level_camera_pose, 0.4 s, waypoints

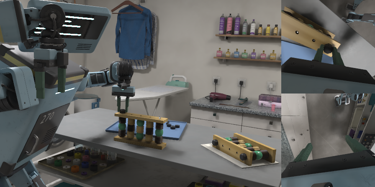R -251 145 900, 0 100 0, 22 0 97, 110. L -77 335 1584, 0 100 -1, -99 0 16, 29. Base. Camera 1338, 1 15 99, 100 -4 0
R437536475500600500522500597110 L481584646500600499401500516029 B500500500

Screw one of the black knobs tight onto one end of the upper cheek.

L481584646500600499411500545015 B501500500
